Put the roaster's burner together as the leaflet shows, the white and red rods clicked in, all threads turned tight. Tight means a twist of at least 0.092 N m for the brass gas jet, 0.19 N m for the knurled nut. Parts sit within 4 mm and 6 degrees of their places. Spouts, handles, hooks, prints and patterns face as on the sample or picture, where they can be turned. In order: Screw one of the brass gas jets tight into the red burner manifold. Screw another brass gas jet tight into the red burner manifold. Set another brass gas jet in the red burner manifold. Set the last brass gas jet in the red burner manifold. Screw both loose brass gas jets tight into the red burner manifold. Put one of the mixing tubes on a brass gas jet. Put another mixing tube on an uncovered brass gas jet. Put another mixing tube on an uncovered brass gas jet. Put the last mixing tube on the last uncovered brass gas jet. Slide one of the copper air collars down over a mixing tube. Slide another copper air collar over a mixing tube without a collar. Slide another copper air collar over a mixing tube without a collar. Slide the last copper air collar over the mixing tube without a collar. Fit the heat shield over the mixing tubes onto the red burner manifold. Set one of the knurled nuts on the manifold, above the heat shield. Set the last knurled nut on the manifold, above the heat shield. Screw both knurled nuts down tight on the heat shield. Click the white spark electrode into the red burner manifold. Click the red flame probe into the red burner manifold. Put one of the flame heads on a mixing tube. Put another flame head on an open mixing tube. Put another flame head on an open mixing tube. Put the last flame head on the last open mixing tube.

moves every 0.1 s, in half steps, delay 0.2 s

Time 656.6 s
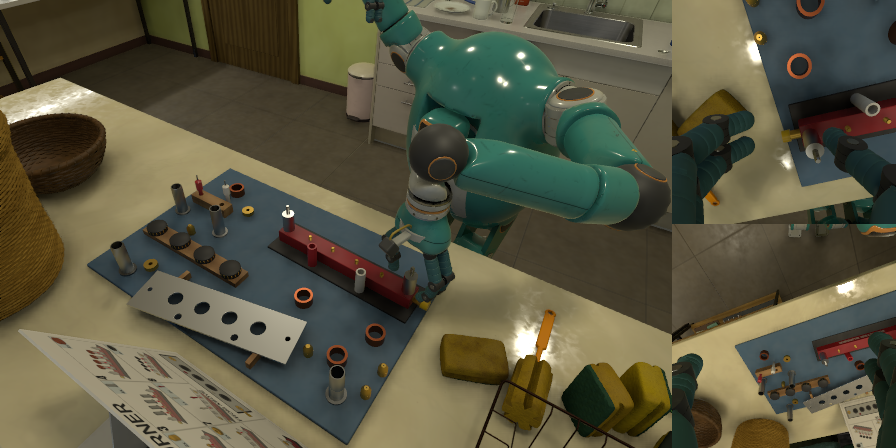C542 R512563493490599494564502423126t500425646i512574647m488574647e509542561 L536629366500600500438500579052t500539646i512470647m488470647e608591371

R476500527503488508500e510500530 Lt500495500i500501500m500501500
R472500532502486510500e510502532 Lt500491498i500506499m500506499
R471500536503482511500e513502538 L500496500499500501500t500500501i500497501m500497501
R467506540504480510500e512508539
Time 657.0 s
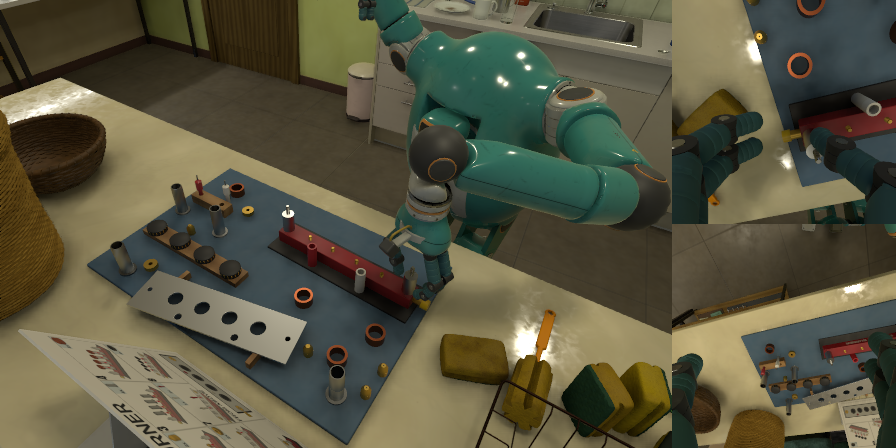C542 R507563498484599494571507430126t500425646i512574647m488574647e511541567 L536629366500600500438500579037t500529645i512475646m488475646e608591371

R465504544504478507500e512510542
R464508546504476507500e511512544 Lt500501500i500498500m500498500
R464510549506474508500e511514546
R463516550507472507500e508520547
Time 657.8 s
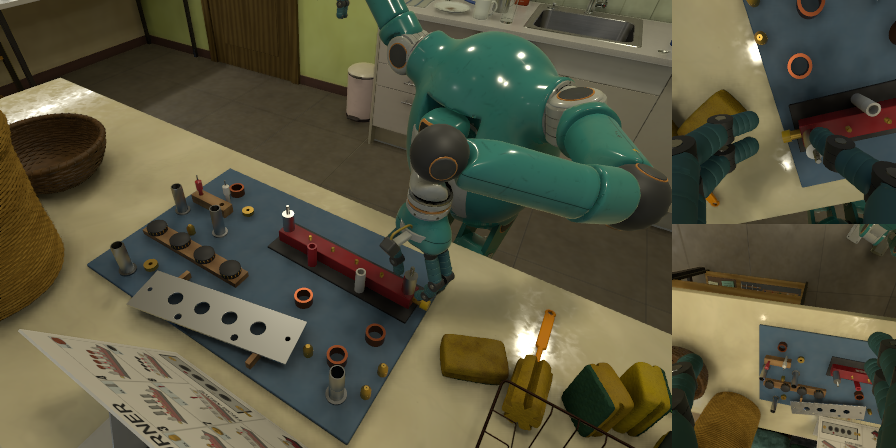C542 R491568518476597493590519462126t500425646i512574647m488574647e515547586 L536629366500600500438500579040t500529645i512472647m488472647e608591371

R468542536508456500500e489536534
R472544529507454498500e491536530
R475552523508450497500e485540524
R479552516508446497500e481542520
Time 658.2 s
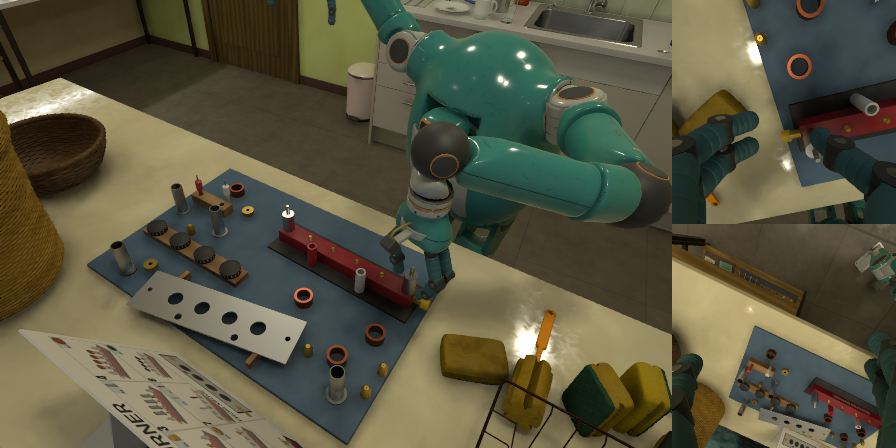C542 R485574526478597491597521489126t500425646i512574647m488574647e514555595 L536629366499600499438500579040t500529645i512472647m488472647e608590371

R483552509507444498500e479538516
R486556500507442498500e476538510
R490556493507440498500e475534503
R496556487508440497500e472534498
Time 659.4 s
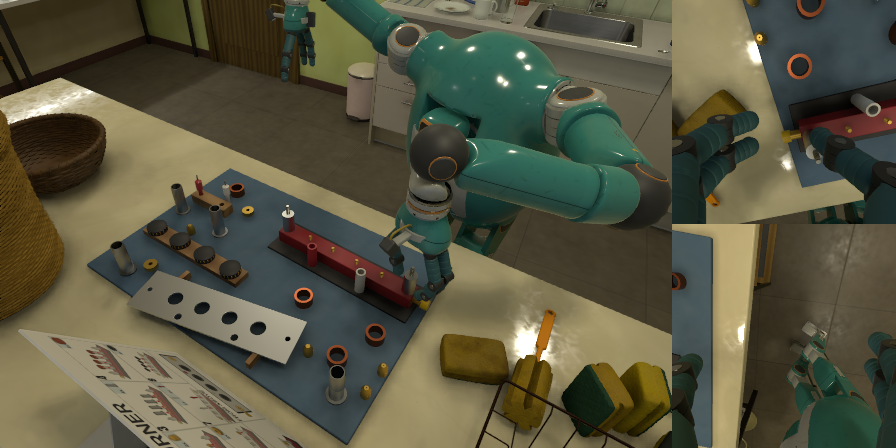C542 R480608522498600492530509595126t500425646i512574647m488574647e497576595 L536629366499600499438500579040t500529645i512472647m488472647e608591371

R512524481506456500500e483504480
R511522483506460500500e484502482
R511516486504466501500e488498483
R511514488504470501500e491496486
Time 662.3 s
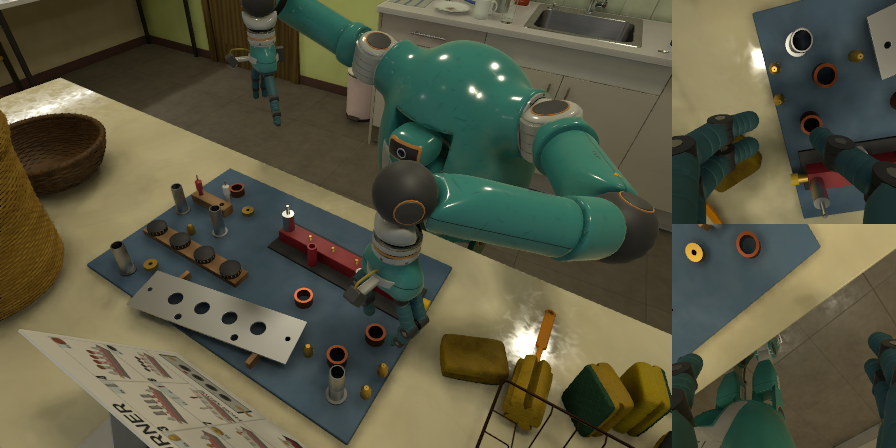C542 R464618491500600500463500593126t500425646i512574647m488574647e464577563 L523629346500600499434500575040t500529645i512472647m488472647e595591356

hold
E500501
E497516
E491544
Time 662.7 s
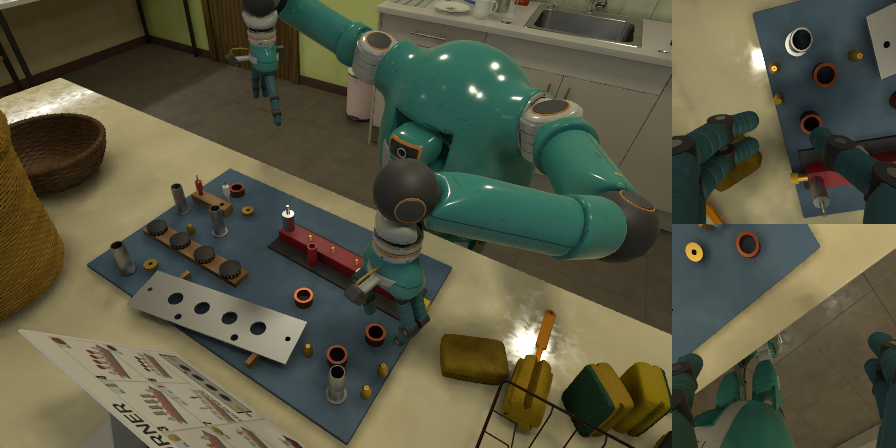C542 R464618491500600500463500593126t500425646i512574647m488574647e464577563 L523629346499600499434500575040t500529645i512472647m488472647e595591356

E485575
E481594
E482593
E486570
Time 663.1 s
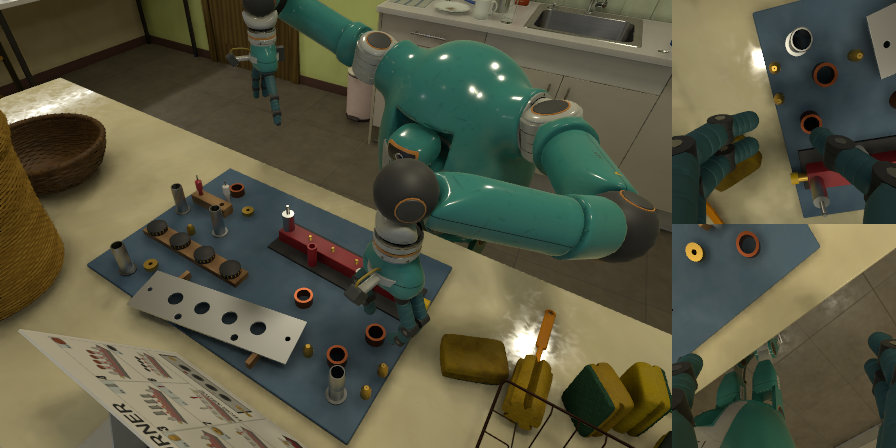C542 R465618491500600500463500593126t500425646i512574647m488574647e464577563 L523629346499600499434500575040t500529645i512472647m488472647e595591356

hold
hold
hold
hold
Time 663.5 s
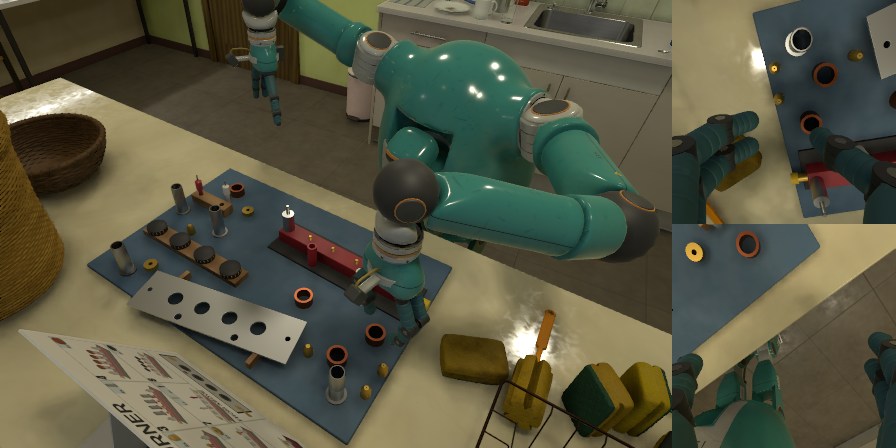C542 R465618491500600500463500593126t500425646i512574647m488574647e464577563 L523629346499600499434500575040t500529645i512472647m488472647e595591356

hold
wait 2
Rt500508500i500492500m500492500 L494496489t500495500i500505500m500505500e495488503
Rt500512500i500488500m500488500 L486496477e488482505
Rt500511500i500489500m500489500 L480516466500498500500t500495500i500505500m500505500e480496504
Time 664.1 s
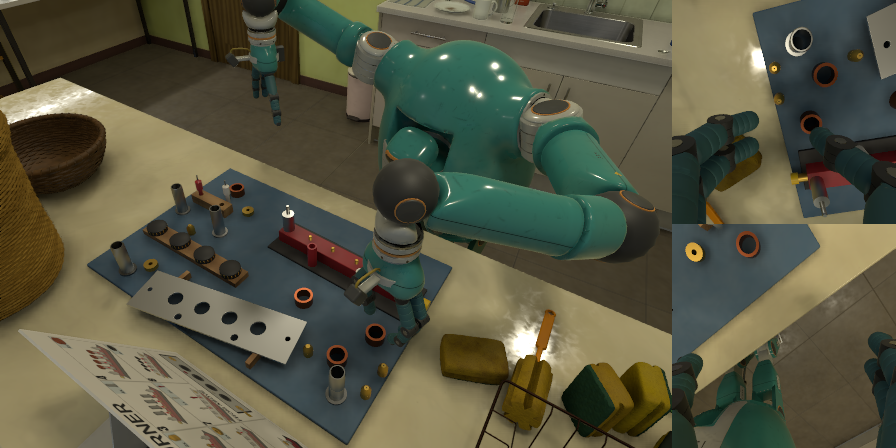C542 R465618491500600500463500593126t500425646i512573647m488573647e464577563 L523629346500600499434500575040t500529645i512472647m488472647e595591356

Rt500509499i500490499m500490499 L478544462t500498500i500501500m500501500
Rt500507500i500489500m500489500 L484568470500498500500t500493498i500506499m500506499
Rt500506500i500489500m500489500 L492584482t500497500i500503500m500503500
Rt500506500i500488500m500488500 L497582492499498501500t500493498i500505499m500505499
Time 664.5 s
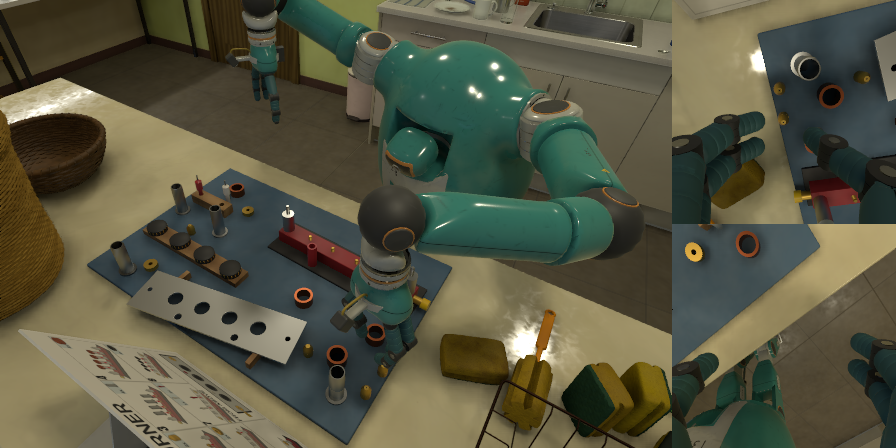C542 R464618491500600500463500593102t500439646i512558647m488558647e463577563 L519635339500600500433500574030t500524645i512477647m488477647e591590356

Rt500507500i500489500m500489500 L497566495t500502500i500499500m500499500
Rt500507500i500489500m500489500 L498544496t500502501i500499501m500499501
Rt500508500i500488500m500488500 L499528499i500499501m500499501
Rt500509500i500488500m500488500 L500512500t500501501
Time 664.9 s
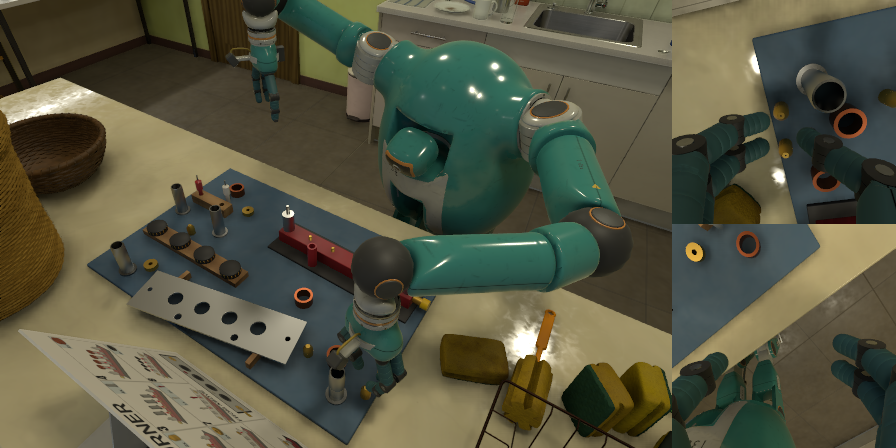C542 R465618491500600500463500593080t500447646i512545647m488545647e463577563 L518651337499600499432500573022t500520644i512481646m488481646e590598356

Rt500509500i500488500m500488500
Rt500509500i500490500m500490500 L500500500
Rt500510500i500495500m500495500
Rt500512500i500496500m500496500
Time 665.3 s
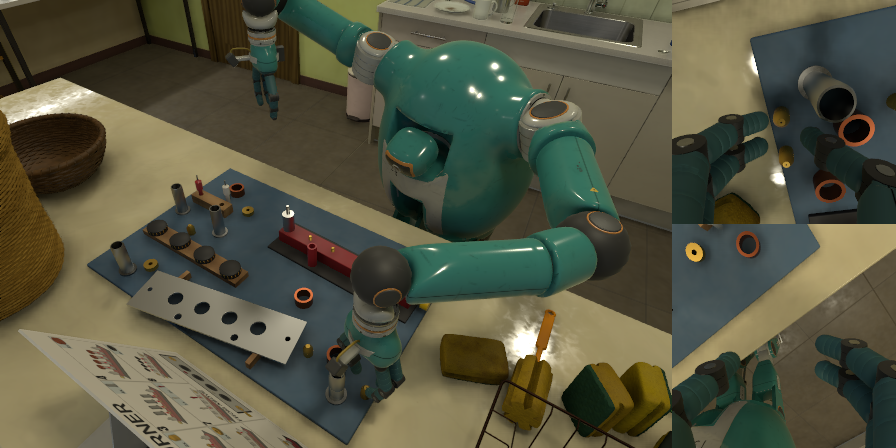C542 R465618491500600500463500593056t500457646i512531647m488531647e463577563 L518653336499600499432500573025t500522645i512480647m488480647e590600356

Rt500512500
Rt500506498i500493498m500493498
Rt500502500i500499500m500499500
Rt500502500 L500508500500498500500
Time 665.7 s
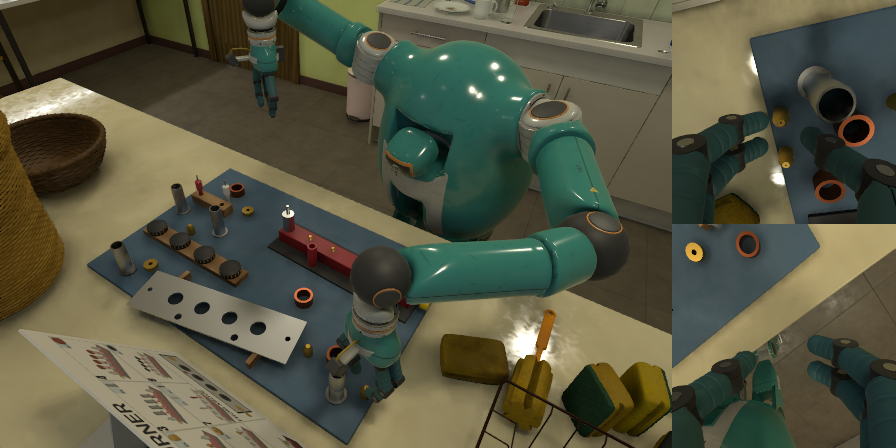C542 R465618491500600500463500593038t500471646i512526647m488526647e463577563 L517654337499600499432500573025t500522645i512480647m488480647e590600356

L503518500
L503532500
L500542500
L500540500
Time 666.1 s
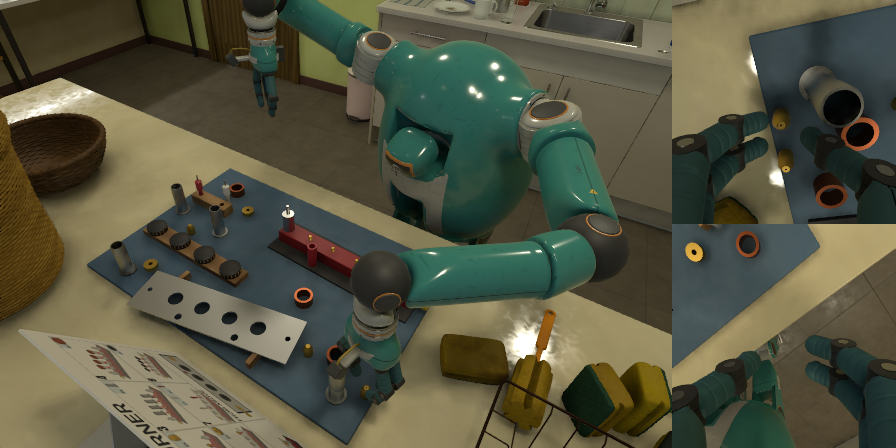C542 R464618491500600500463500593035t500473646i512525647m488525647e463577563 L518656337499600499431500573025t500522645i512480647m488480647e591601356

L500528500
L500514500
hold
hold
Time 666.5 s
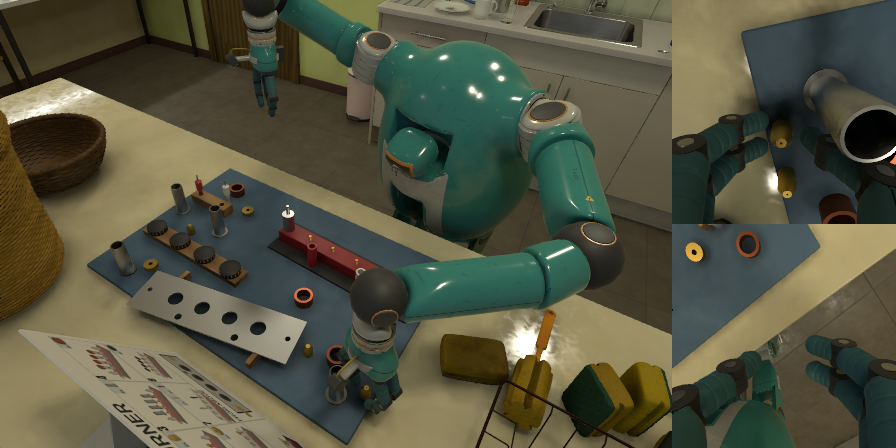C542 R465618491500600500463500593034t500473646i512525647m488525647e463577563 L518664336499600499431500573025t500522645i512480647m488480647e591604355

Lt500498500i500502500m500502500
Lt500495500i500506500m500506500
Lt500495500
Lt500495500i500506500m500506500
Lt500495500i500506500m500506500
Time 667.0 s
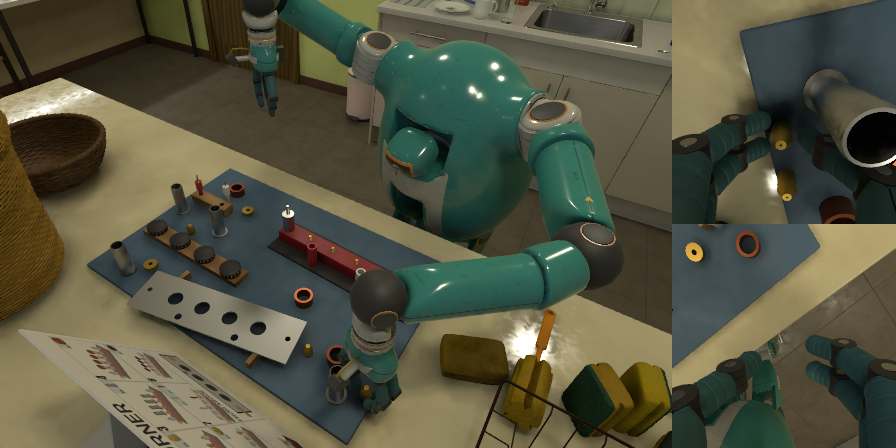C542 R465618491500600500463500593034t500473646i512525647m488525647e463577563 L518664336499600499431500573019t500519645i512483647m488483647e591604356

Lt500495500i500505500m500505500
Lt500499499i500501499m500502499
Lt500495498i500504498m500505498
Lt500490495i500507496m500508496
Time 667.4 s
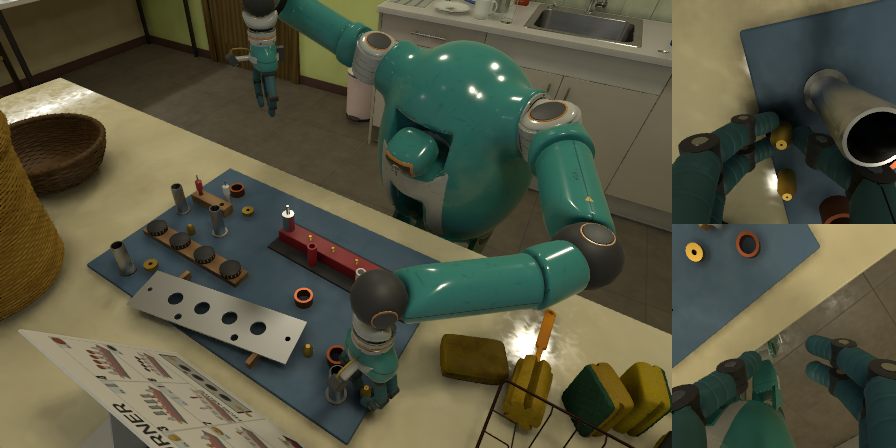C542 R465618491500600500463500593034t500473646i512525647m488525647e463577563 L518664336499600499431500573009t500514646i512488647m488488647e591604355

Lt500487494i500509496m500510495
Lm500509496
L500492500
L500484500t500489496m500509497
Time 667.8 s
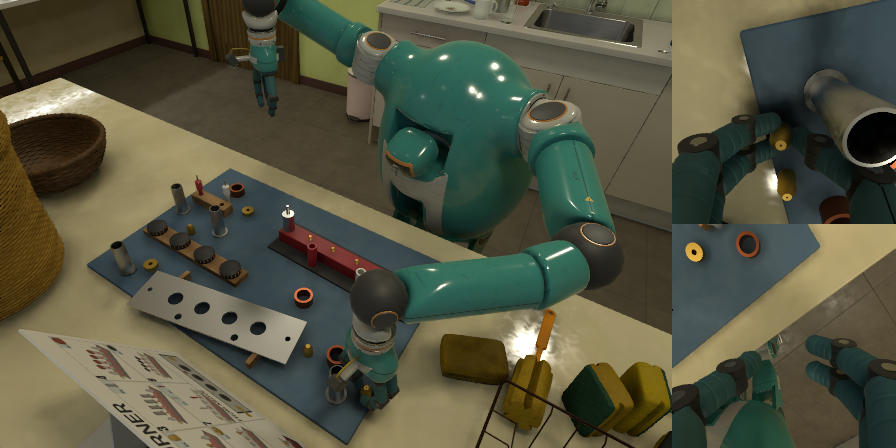C542 R465618491500600500463500593034t500473646i512525647m488525647e463577563 L518664336499600499431500573006t500513644i512489646m488489646e591604355

L498472509501492501500
L497464521501482501500
L494458537500464500500
L490456550500444500500
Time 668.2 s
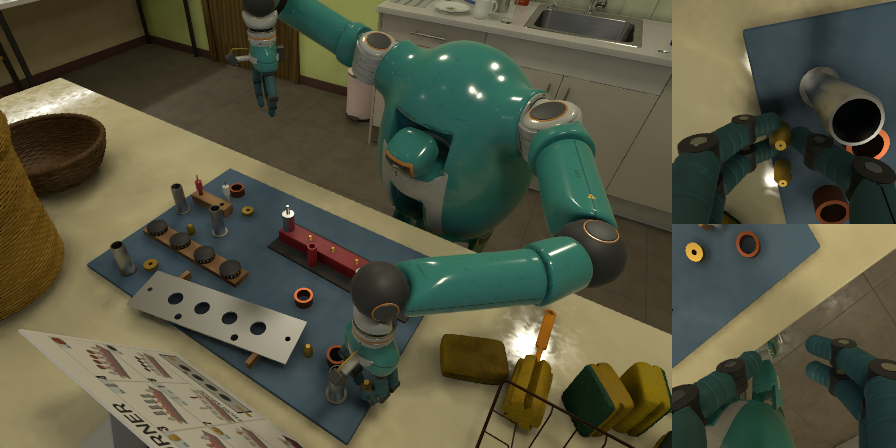C542 R465618491500600500463500593034t500473646i512525647m488525647e463577563 L518659338499600500428499570006t500513645i512489646m488489646e591603355

L489460560501432499500
L488466564500426500500
L487476569500426500500
L486484570501426501500
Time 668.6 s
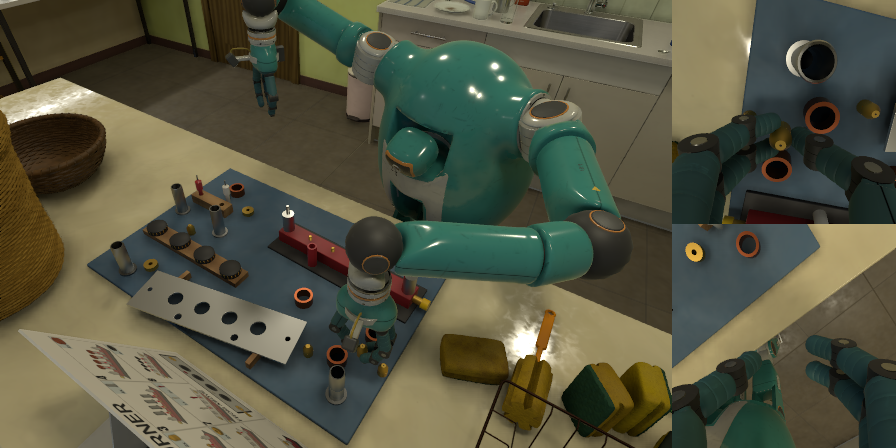C542 R465618491500600500463500593034t500473646i512525647m488525647e463577563 L516650349499600500406499534006t500513645i512489646m488489646e591599356

L487490572501426501500
L489496573501426499500
L487498574501426499500
L486500573500426500500e474492509
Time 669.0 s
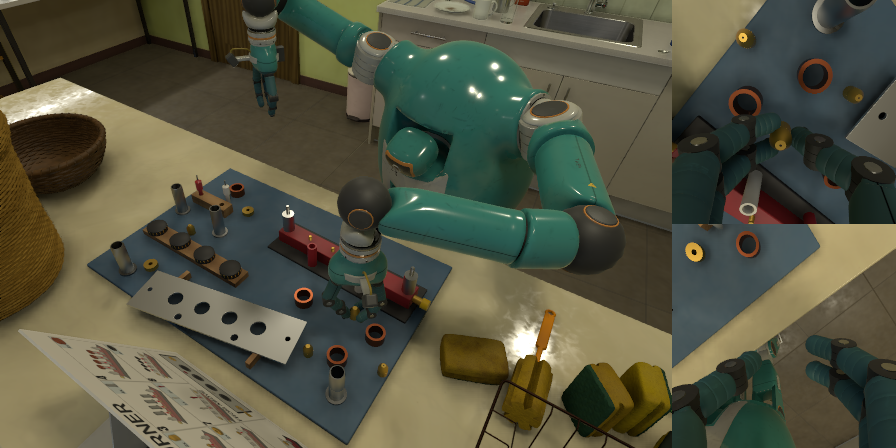C542 R465618491500600500463500593034t500473646i512525647m488525647e463577563 L513647365499600499402498479006t500513645i512489646m488489646e588597356

L486500573501426501500
L486500573501426501500
L486500573500426500500
L486500573500426500500
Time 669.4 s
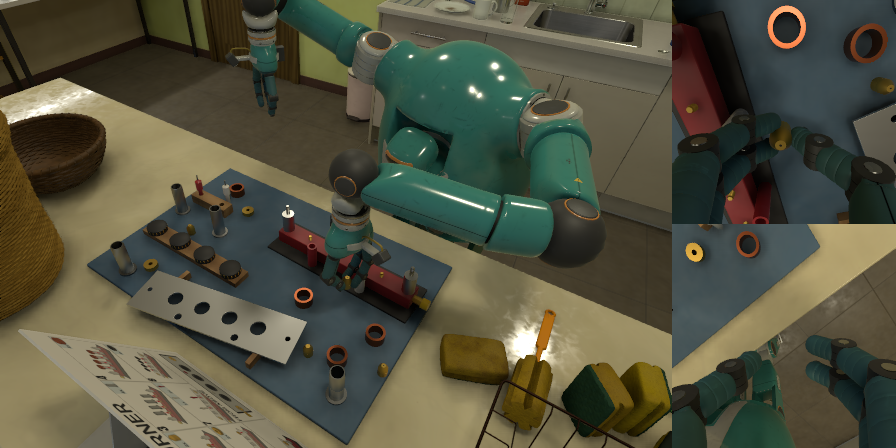C542 R465618491500600500463500593034t500473646i512525647m488525647e463577563 L510647381499600500428499430006t500513645i512489646m488489646e582596358

L487500572501428501500
L486500570501428501500
L490500563501436501500
L490500553500446500500
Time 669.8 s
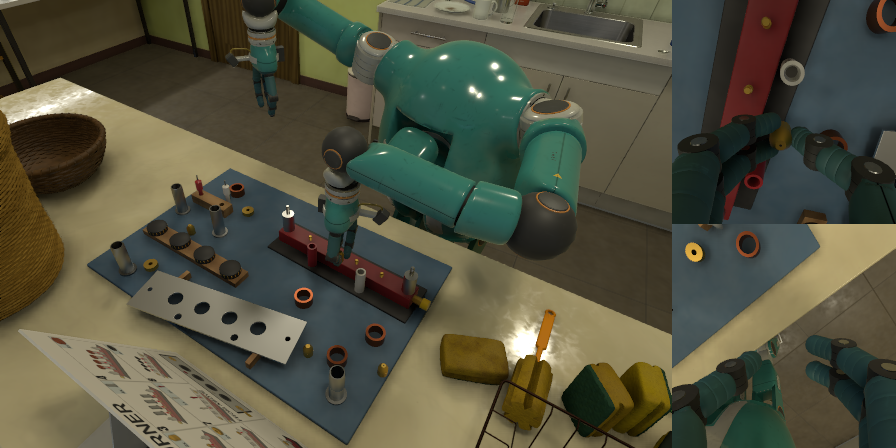C542 R464618491500600500463500593034t500473646i512525647m488525647e463577563 L507647397499600499475499403006t500513645i512489646m488489646e574596361

L492500539500460500500
L496500526503474500500
L499500513503486500500
hold
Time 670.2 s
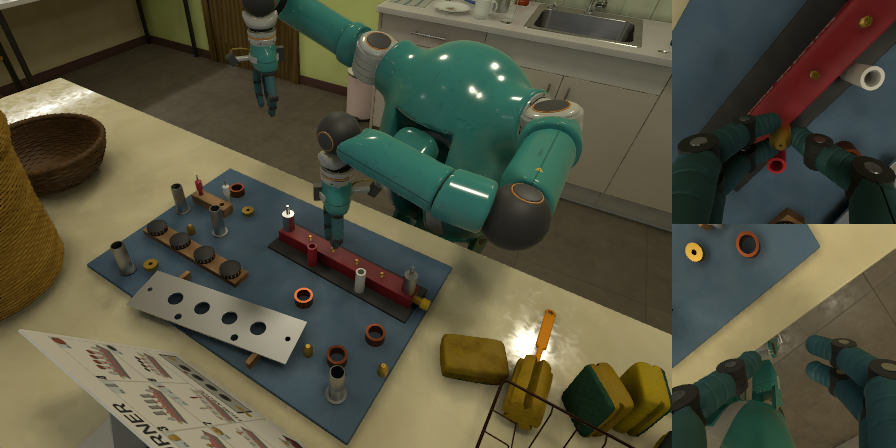C542 R464618491500600500463500593034t500473646i512525647m488525647e463577563 L505647408499600499511499401006t500513645i512489646m488489646e567596365

hold
L497510500499500499500
L496520502
L497522503500500497500
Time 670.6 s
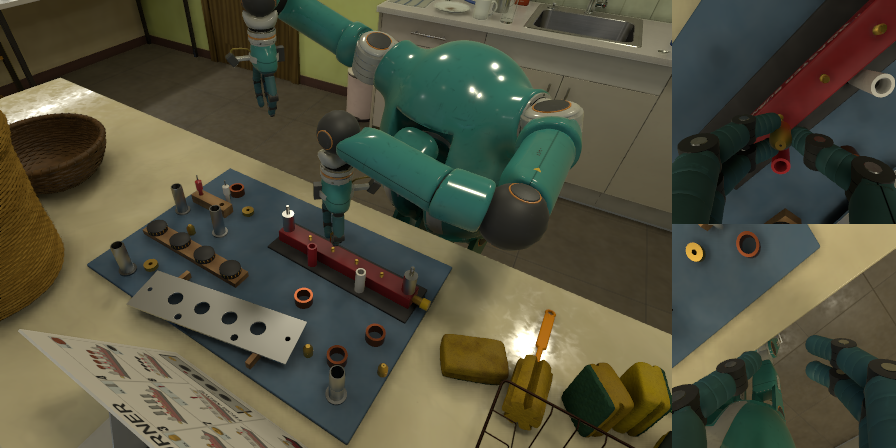C542 R465618491500600500463500593034t500473646i512525647m488525647e463577563 L505647409499600500515500401006t500513645i512489646m488489646e566596366

L499516501
L497512500
L499510499
L500512500
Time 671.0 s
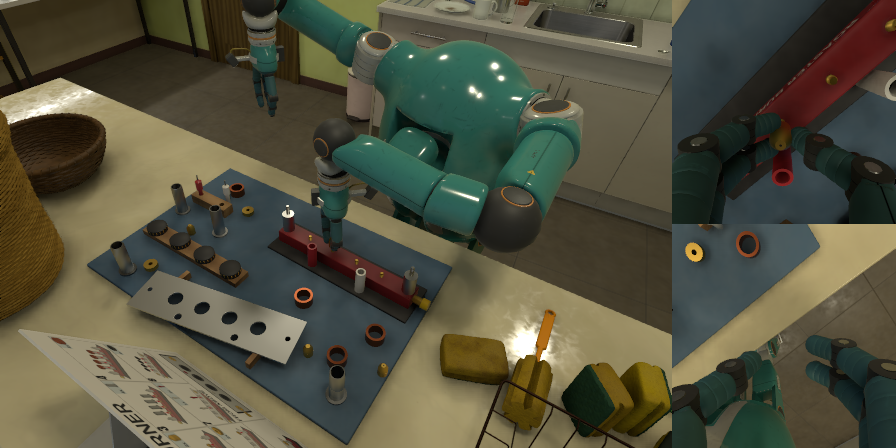C542 R464618491500600500463500593034t500473646i512525647m488525647e463577563 L504652409501600500515499401006t500513645i512489646m488489646e565598366

L500512500
L500510500
L500506500t500493497i500505499m500507497
L500504500
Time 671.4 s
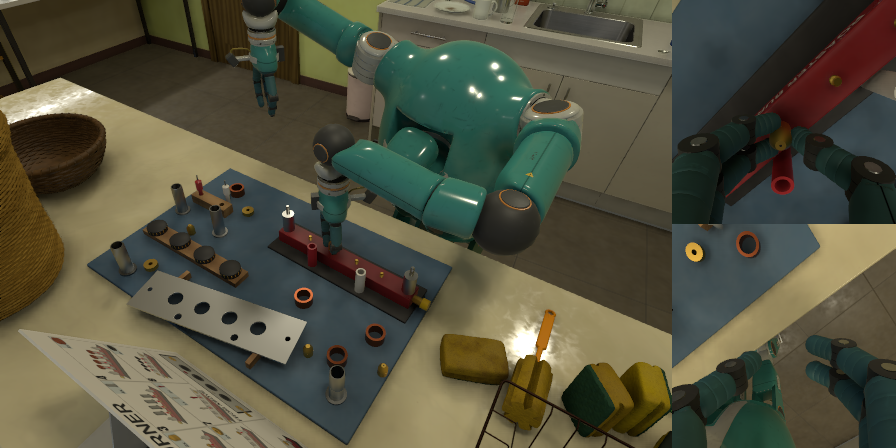C542 R465618491500600500463500593034t500473646i512525647m488525647e463577563 L504654409501600499515499401006t500512645i512489646m488489646e565599366

Lt500491496i500506498
Lt500490496i500507498m500508497
Lt500489495i500508497m500509496
L500502500500506500500
L500502500500544503500
L499502501499584504500
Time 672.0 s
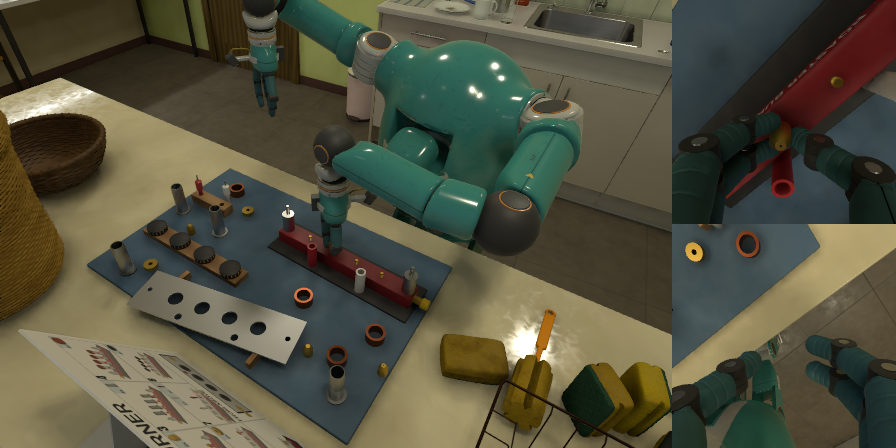C542 R465618491500600500463500593034t500473646i512525647m488525647e463577563 L504655409501600500514499401006t500513645i512489646m488490646e565600366

L499502501498600506500
L499502501498604506500
L499502501496606507500
L500502503495606506500
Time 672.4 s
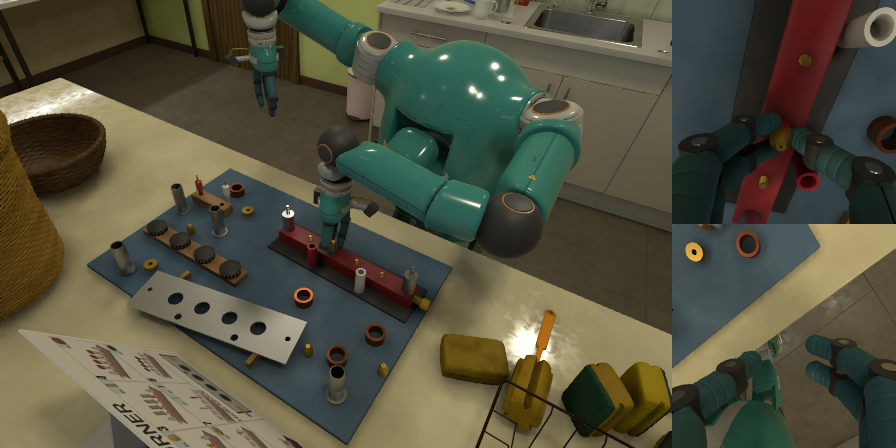C542 R465618491500600500463500593034t500473646i512525647m488525647e463577563 L504655409497600499456498410006t500513645i512490646m488490646e566600366

L500502503495606503500
L500502503494606500500
L500502503494604500500
L500502503493604499500e500492500
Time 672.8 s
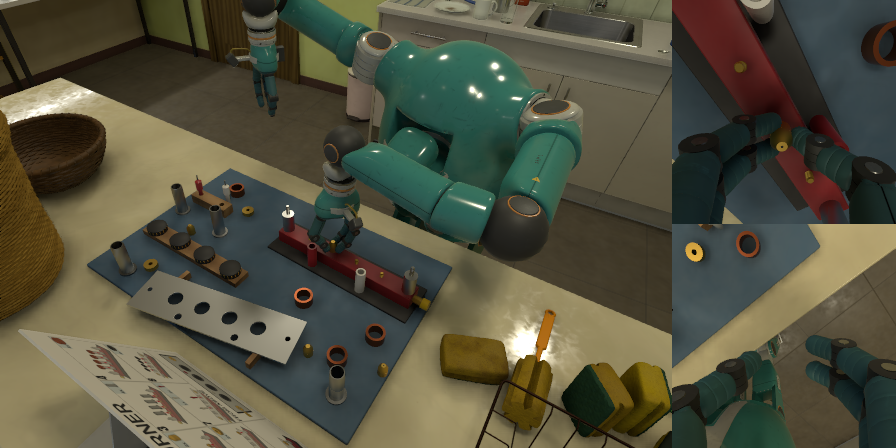C542 R465618491500600500463500593034t500473646i512525647m488525647e463577563 L504655410492600499405493468006t500513645i512490646m488490646e567601365

L502502504493604499500
L502502504493604499500
L503502503493604499500
L503502503493604499500
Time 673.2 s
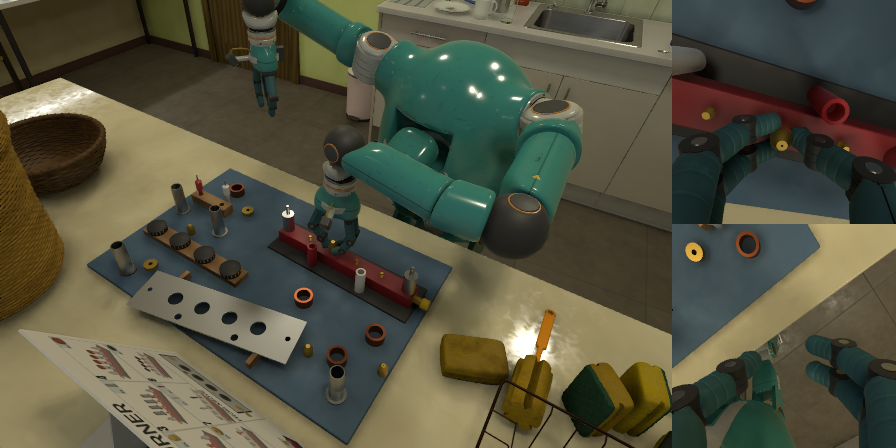C542 R464618491500600500463500593034t500473646i512525647m488525647e463577563 L504655410492600500411493544006t500513645i512490646m488490646e567599365

L503502503493604499500
L504502501493604499500
L504502501493606499500
L503502500493606499500
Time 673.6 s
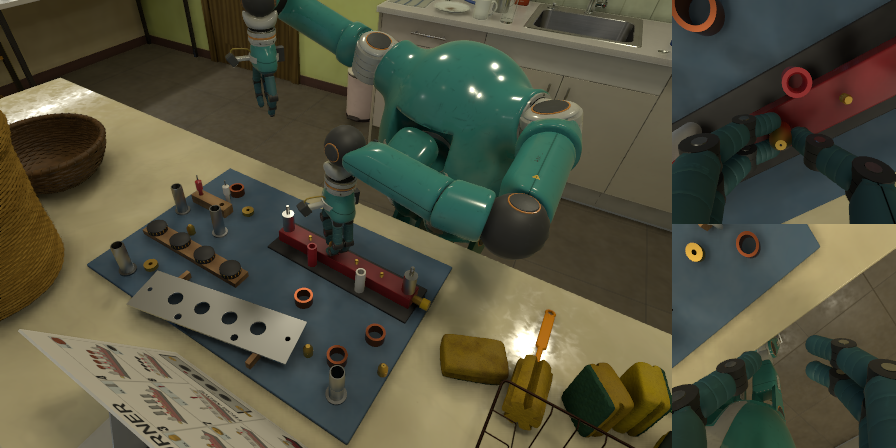C542 R464618491500600500463500593034t500473646i512525647m488525647e463577563 L504655410493600500468498595006t500512644i512489646m488490646e567599365

L504502498494604498500
L504502498493604499500
L503502497493602499500
L503500497493604499500
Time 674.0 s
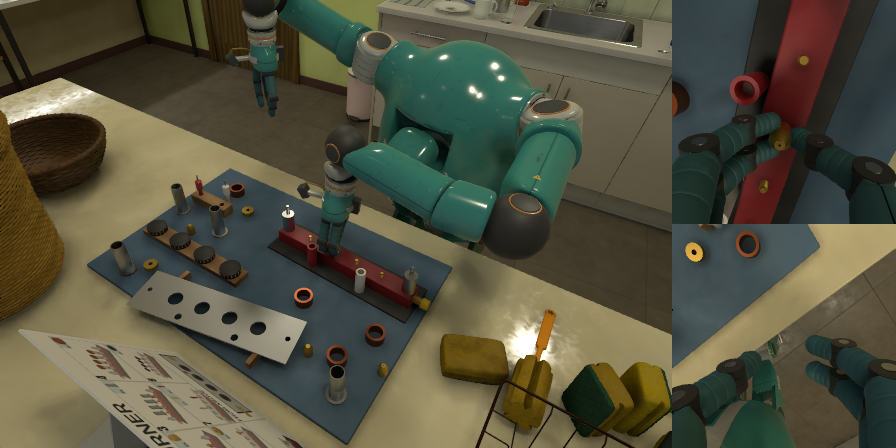C542 R464618491500600500463500593034t500473646i512525647m488525647e463577563 L505655410493600500545503589006t500512644i512489646m488490646e568600364

L503500497493604499500
L501502499493596499500
L501500499496560499500
L501500499499522499500
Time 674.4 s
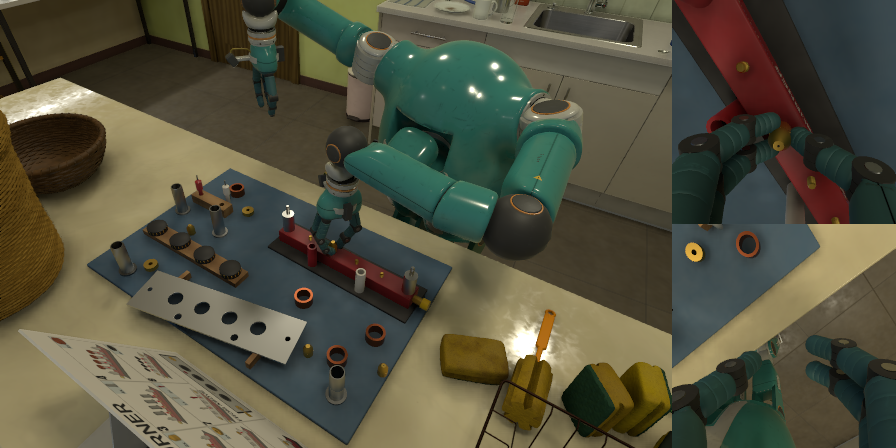C542 R464618491500600500463500593034t500473646i512525647m488525647e463577563 L505655410493600500594507532006t500512644i512489646m488490646e568600364

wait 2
Lt500492497i500507498m500507498
Lt500497499i500502499m500502499
Lt500501500i500499500m500499500
Lt500502500i500498500m500498500
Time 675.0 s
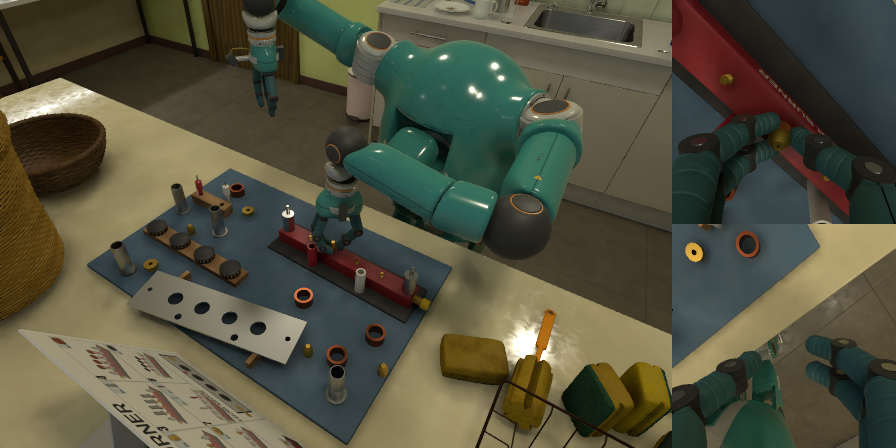C542 R465618491500600500463500593034t500473646i512525647m488525647e463577563 L505655410493600500599507515008t500512644i512488647m488488647e568600364

Lt500504500i500497500m500497500
Li500497500
Lm500497500
hold
L500500500500498500500i500498500m500498500
L499492499500486500500t500502501m500498500
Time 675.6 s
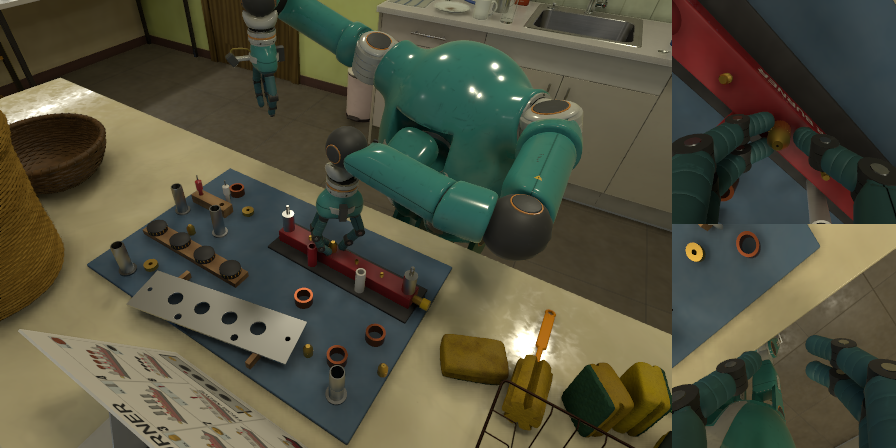C542 R465618491500600500463500593034t500473646i512525647m488525647e463577563 L505655410493600500599507515014t500516644i512484647m488485647e568600364

L497486500501466501500e501486501
L499488501504436501500t500502501e501486501
L500494500507410501500
L500500500509400502500
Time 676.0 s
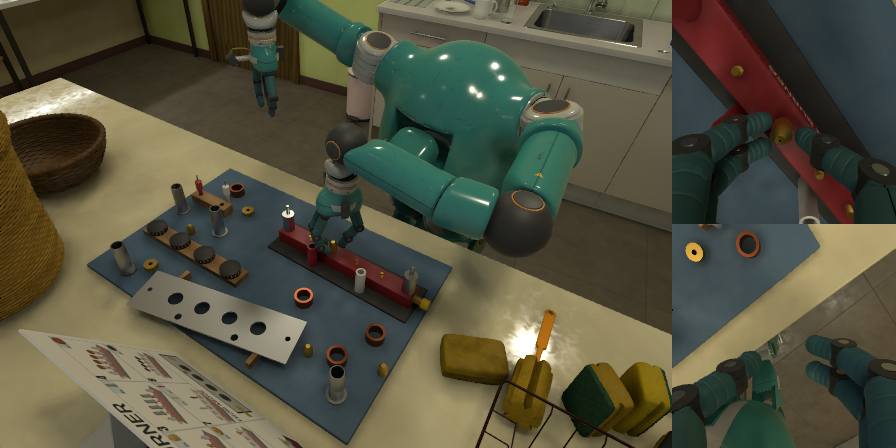C542 R465618491500600500463500593034t500473646i512525647m488525647e464577563 L505653410493600499594507533018t500518645i512483647m488483647e568598364

L499498501507398504500t500501500
L499496501507396501500
L499496501507396501500
L499498501507396501500
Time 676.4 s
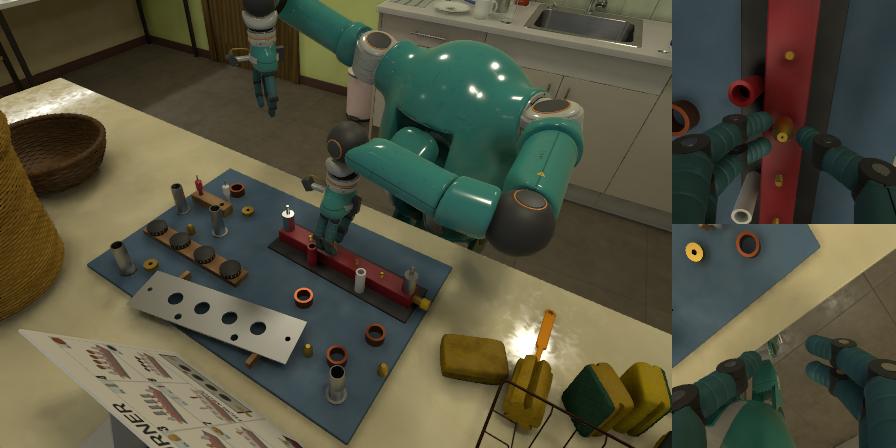C542 R465618491500600500463500593034t500473646i512525647m488525647e464577563 L505652410492600500546504589019t500519645i512482647m488482647e569598364

L499498501507398501500
L499498499509398502500
L499498499509396502500e500492500
L499498499508396500500
